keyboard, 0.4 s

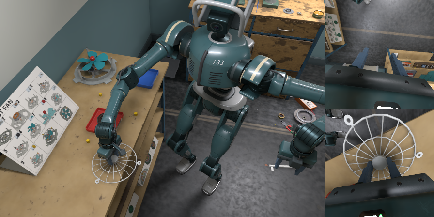R -242 1030 612, 0 100 0, -44 0 -90, 39. L 439 869 468, 0 100 0, 92 0 -40, 60. Base. Camera 1065, -1 75 66, 100 2 0

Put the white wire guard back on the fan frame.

R> a2 r34 w7 x38
